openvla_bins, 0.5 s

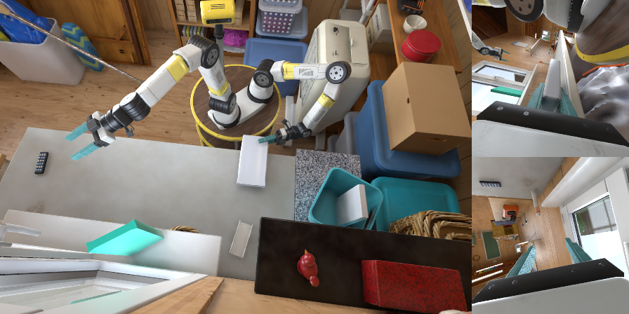R -562 -35 869, -85 52 7, 47 82 -34, 72. L 136 -81 1402, -95 28 -11, 1 39 92, 30. Camera 1310, 0 -39 -92

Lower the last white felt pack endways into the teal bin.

128 128 128 128 128 128 166 128 122 115 128 128 128 0
